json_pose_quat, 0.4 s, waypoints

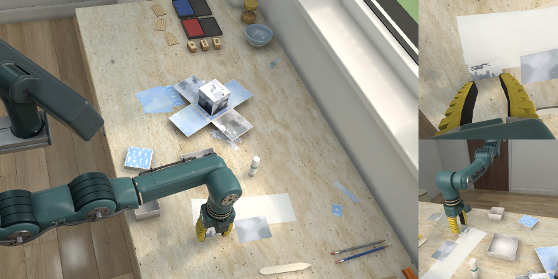R 575 -9 25, -1 0 -100, 100 -2 -1, 49. Camera 272 -518 1168, 27 56 -78, 95 -30 11
{"arm": {"position": [0.575, -0.009, 0.025], "rotation": [0.002, -0.714, -0.700, 0.002], "gripper": 0.049}}

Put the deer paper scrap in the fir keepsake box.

{"arm": {"position": [0.575, -0.010, 0.008], "rotation": [0.002, -0.715, -0.699, 0.003], "gripper": 0.048}}
